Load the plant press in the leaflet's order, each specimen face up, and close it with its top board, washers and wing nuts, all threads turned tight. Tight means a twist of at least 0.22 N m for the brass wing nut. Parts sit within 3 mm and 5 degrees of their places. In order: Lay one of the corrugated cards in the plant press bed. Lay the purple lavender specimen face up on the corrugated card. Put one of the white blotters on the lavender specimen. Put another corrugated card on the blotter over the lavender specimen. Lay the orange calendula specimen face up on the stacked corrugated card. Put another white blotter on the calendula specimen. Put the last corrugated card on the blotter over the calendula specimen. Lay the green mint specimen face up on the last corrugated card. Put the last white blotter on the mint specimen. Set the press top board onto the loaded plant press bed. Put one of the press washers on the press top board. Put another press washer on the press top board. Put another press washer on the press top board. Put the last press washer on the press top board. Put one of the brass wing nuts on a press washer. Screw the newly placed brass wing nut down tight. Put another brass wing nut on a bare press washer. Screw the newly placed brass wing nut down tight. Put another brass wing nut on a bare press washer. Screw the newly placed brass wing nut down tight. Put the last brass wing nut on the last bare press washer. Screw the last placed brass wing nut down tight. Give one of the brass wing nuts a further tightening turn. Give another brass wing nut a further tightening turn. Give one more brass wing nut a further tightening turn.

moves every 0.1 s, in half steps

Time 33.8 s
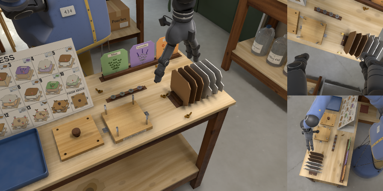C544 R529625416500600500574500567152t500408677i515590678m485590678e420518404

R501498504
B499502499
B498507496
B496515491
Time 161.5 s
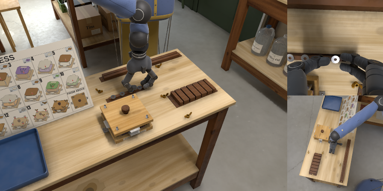C544 R496685453499600500590500543026t500475658i515523660m485524660e403558493

R500498502
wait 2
Rt500505500i500495499m500495500
hold
Ri500495500m500495500
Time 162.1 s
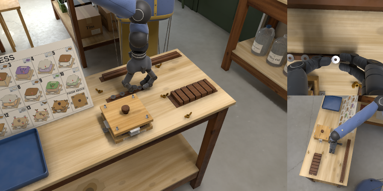C544 R496685453499600500590500543019t500479658i515520660m485520660e403558493

Rt500503500i500495500m500495500
Ri500495500m500495500
Rt500503500i500495500m500495500
Rt500504500i500495500m500495500
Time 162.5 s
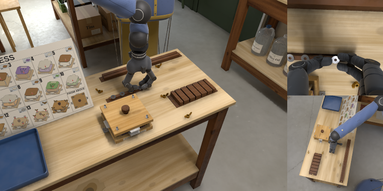C544 R496685453499600500590500543012t500481659i515515660m485515660e403558493

Rt500500499i500499499m500500499
Rt500502498i500498498m500499498
hold
Rt500504498i500497499m500497499
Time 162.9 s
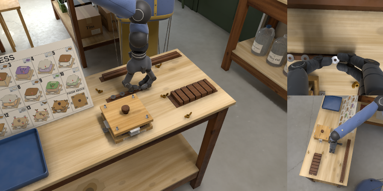C544 R495685453499600500590500543011t500481658i515514660m485515659e403558493

hold
hold
hold
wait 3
R503496504
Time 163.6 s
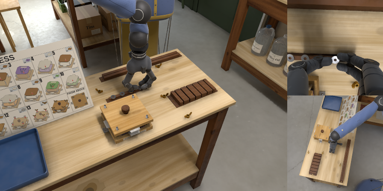C544 R496685453499600500590500543011t500481659i515514660m485515660e403558493

R502488502
R502476500
R503458493e501478508
R505440481e506470509
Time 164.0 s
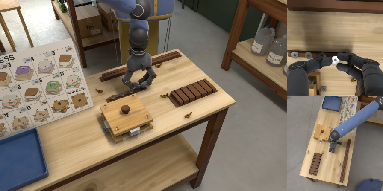C544 R496680452500600500590500543011t500481659i515514660m485515660e403556494

R508426462e515466508
R513422439e529468503
R514430421e544474499
R516436408e556480495
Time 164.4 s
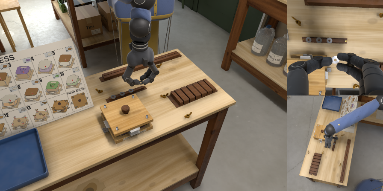C544 R498665438500600501590500544011t500481659i515514660m485515660e408548495

R519448402e567490489
R520458396e577498486
R519472392e586510482
R517488392e594522479
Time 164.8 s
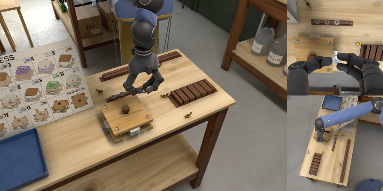C544 R501657415500600501590499543011t500481659i515514660m485515660e423546493

R516508400e595536475
R514528413e587546476
R510540438
R506542465
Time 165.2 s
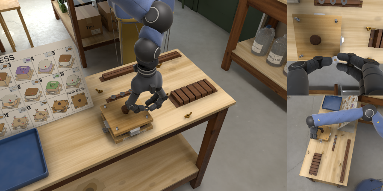C544 R503664399500600502590500543011t500481659i515514660m485515660e440554488

R502534486
R502522498
R502510502
hold
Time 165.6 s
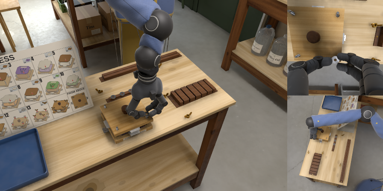C544 R503668397500600500590500543011t500481659i515514660m485515660e442558487

hold
hold
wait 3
Rt500504498i500497498
R503498504t500506497i500495497m500495498
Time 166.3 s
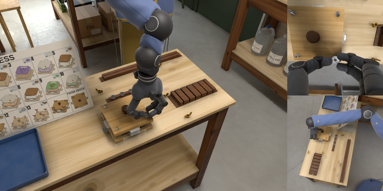C544 R503668397500600500590500543011t500481659i515514660m485515660e442558487

R505498505500500502500
R507500505
R507502505
R505506503
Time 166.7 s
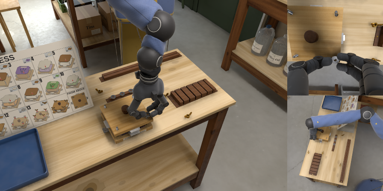C544 R504669398499600500590501543010t500481659i515514660m485515660e443558487

R503506504
R501508504
R500508502
R500508502
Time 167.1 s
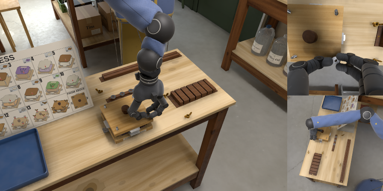C544 R504670397499600500590501543006t500483657i515512659m485513659e443559486

R503508504t500502500i500499500m500499500
R502498502
hold
hold
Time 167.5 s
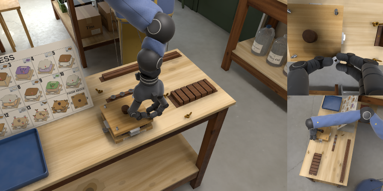C544 R504670397499600500590501543006t500484657i515512659m485513659e443559486

R501498504
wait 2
R501496504
R501494504
R501490504
R501484504
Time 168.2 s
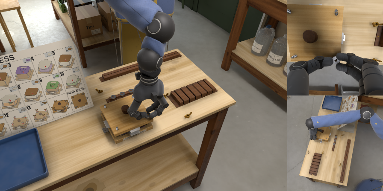C544 R504670397499600500590501543006t500484658i515512659m485513659e443559487

R503484506
R503488504
hold
hold
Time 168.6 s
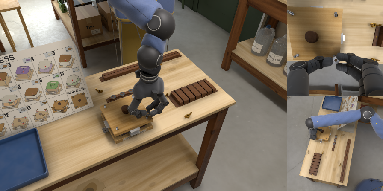C544 R504668398499600500590501543006t500484658i515512659m485513659e443558487

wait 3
R501498504
R501500504500500502500
R499502504
R498506502500500502500
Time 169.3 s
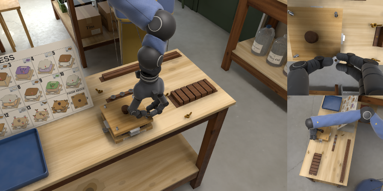C544 R504668398498600501590501544006t500484658i515512659m485513659e444558487

R498506502498500502500
R500506502
R501506504
R501508504
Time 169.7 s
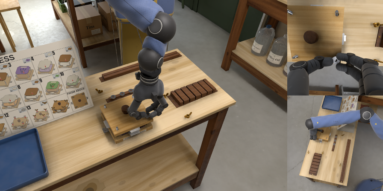C544 R504670398497600500590503544006t500484657i515512659m485513659e443559487

R503508504
R500498502
hold
hold
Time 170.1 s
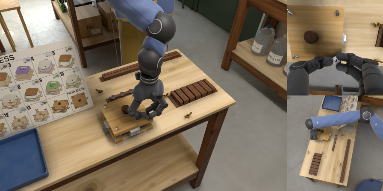C544 R504670398497600500590503544006t500484657i515512659m485513659e444559487

R503498504
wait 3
R501494504
R503490504
R503486504
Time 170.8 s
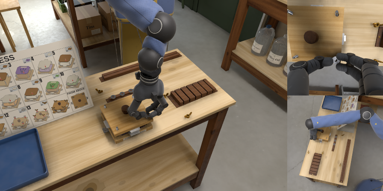C544 R504670398497600500590503544006t500484658i515512659m485513659e444559487

R503486504
R501490504
hold
hold
hold
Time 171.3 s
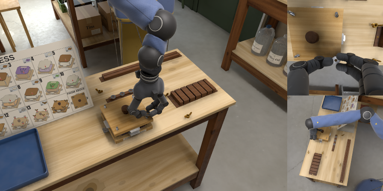C544 R504668398497600500590503544006t500484658i515512659m485513659e444558487

hold
hold
R498500502502500500500
R496502503
R496504503502502502500
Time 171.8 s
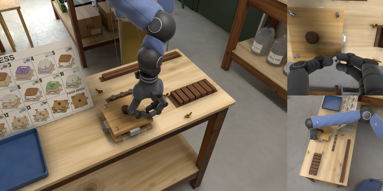C544 R503669398497600501590502544006t500484658i515512659m485513659e444558487

R496504503
R500506502
R500508502
R501508504
